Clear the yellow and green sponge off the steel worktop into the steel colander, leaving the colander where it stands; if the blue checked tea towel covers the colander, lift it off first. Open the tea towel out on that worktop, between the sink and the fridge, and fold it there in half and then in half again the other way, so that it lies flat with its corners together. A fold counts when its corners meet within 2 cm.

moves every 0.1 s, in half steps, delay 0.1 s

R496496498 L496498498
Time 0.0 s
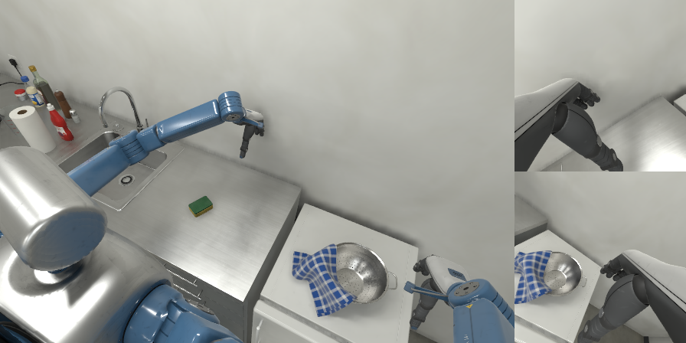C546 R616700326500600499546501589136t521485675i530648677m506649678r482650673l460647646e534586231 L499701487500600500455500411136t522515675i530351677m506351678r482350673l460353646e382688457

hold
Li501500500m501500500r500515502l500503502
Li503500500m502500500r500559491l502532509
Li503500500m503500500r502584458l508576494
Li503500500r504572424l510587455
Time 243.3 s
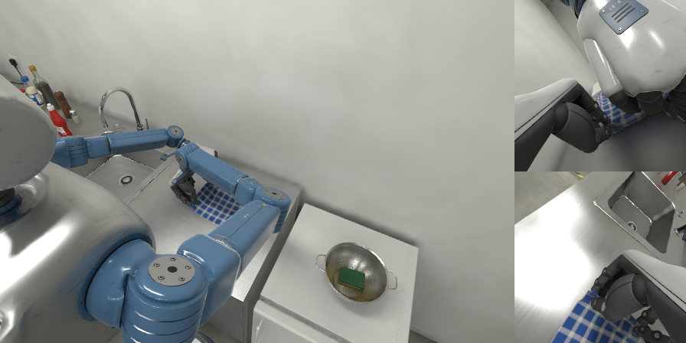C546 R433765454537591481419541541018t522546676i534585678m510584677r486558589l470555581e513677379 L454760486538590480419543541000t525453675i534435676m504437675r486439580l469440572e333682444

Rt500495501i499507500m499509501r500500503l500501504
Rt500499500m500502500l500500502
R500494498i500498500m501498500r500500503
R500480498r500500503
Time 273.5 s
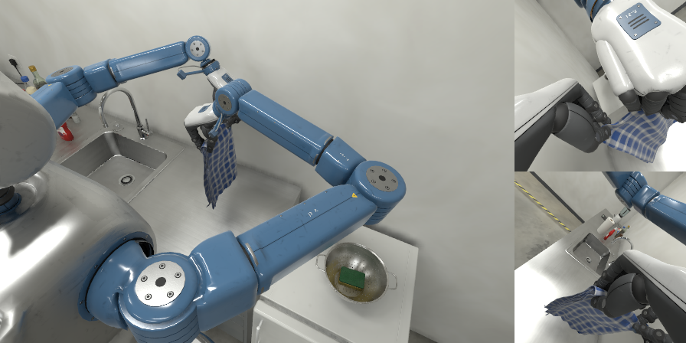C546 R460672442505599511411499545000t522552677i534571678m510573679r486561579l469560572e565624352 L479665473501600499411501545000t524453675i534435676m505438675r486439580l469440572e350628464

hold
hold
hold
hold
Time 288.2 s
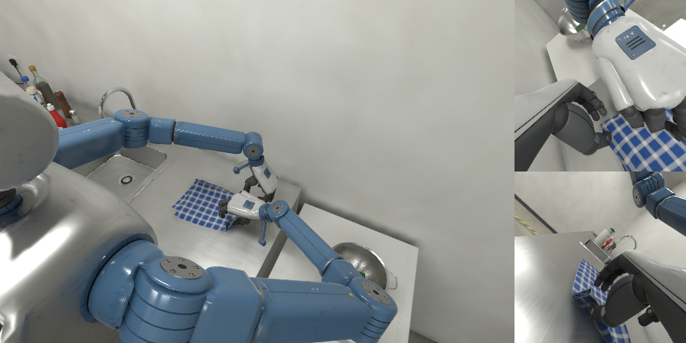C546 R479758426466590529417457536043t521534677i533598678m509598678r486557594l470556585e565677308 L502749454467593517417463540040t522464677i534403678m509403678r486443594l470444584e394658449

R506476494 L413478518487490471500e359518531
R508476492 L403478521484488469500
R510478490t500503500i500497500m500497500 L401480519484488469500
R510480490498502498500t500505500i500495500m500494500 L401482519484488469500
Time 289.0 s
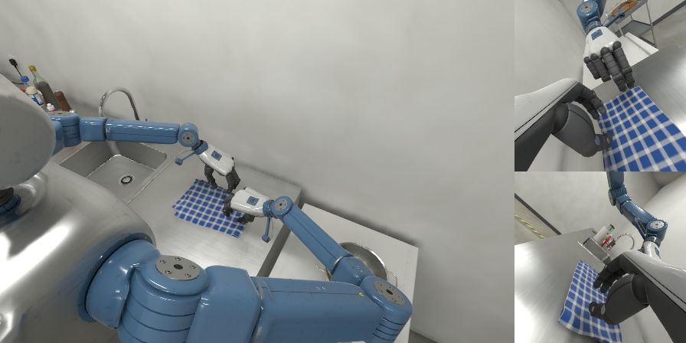C546 R484750423470592526417462541032t522540676i533593678m509593678r486557594l470556585e570669305 L465742460506600499404506528045t522467676i534400678m509400678r486443594l470444584e331663453

R515486485486510491500t500505500i500498500m500497500r500500499l500500499e519452517 L394506499498480502500
R517484485486510491500t499496501i500501501m500502501r500500502l500500501e519450515 L394508497500480506500
R517486483486510491500r500500501e515458513 L394510495500480506500
R515488485488510491500e511466512 L396510493498480506500
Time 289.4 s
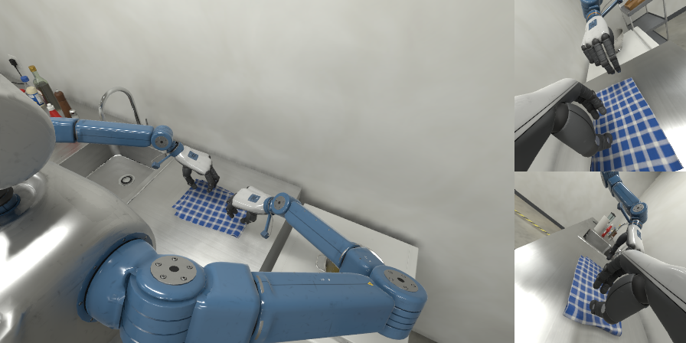C546 R488748420478596519419471551027t522543676i533592678m509591678r486557593l470556584e574659306 L443743460505600500401505513045t522467676i534400678m509400678r486443594l470444584e308659447

R513490485490508492500e509468512 L400508495498480506500
R511490487490506494500e507474512 L408508494500482506500
R512492491492506494500 L420506496500486506500
R508494494494504496500 L442504495500490504500
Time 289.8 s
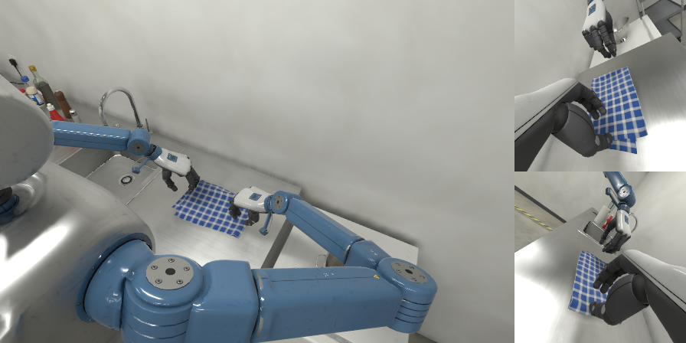C546 R492746418484598512421480558030t521541676i533592678m509592678r486557594l470556584e576651307 L422745459502600500400502499045t522467676i534400678m509400678r486443594l470444584e290654439

R504496494496502496500 L466502498500494502500
L486500497
R500498498500500500500
hold
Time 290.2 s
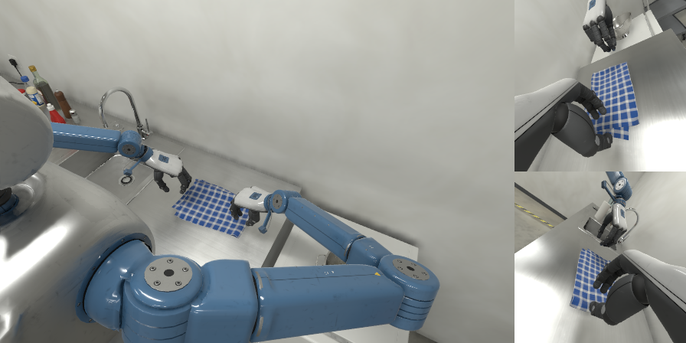C546 R493746417486599510421483559030t521541676i533592678m509592678r486557594l470556584e577649308 L415746459502600501400502495045t522467676i534400678m509400678r486443594l470444584e283651435

R500498496
L500498498
hold
R500498496
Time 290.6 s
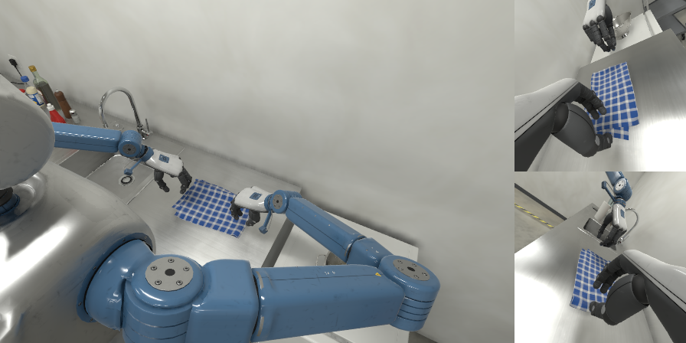C546 R493746417486598510421483559030t521541676i533592678m509592678r486557594l470556584e577649308 L415746459501600500400501495045t522467676i534400678m509400678r486443594l470444584e283651435

R500498496
hold
hold
L504504490500506500500i500501500m500501500
L507510482500512500500
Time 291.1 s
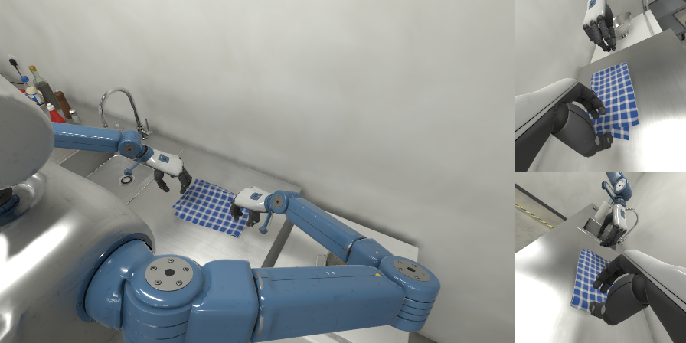C546 R493746417486598510421483559030t521541676i533592678m509592678r486557594l470556584e577649307 L416746459501600500400501495045t522467676i534400678m509400678r486443594l470444584e283651435

L511518471500522500500t500499500
L514522465500528500500
L520526461500532500500
L520528459500534500500
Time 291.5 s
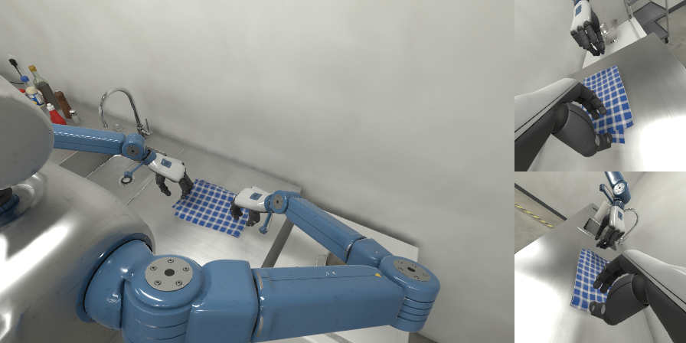C546 R493746417486598510421483559030t521541676i533592678m509592678r486557594l470556584e577649307 L418749454501600500400501510044t522466676i534401678m508401678r486443594l470444584e286654437

L520528459498536500500
L518526459498536500500
L518526459500534500500
L516526461500532500500
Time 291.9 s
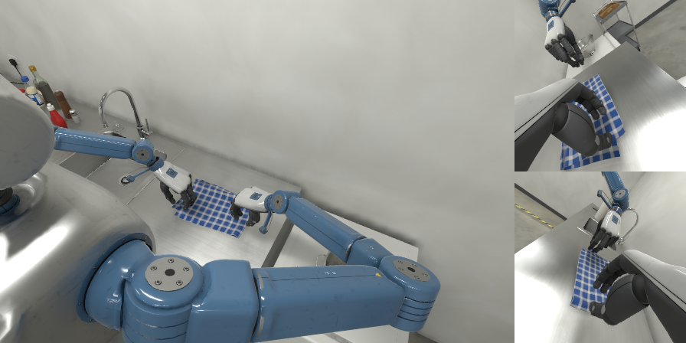C546 R493746417486598510421483559030t521541676i533592678m509592678r486557594l470556584e577649307 L422756446501600500407501536044t522466676i534401678m508401678r486443594l470444584e294659440

L513524469500526500500
L509518480500518500500
L503518488500510500500e522510507
L502522494e518508505
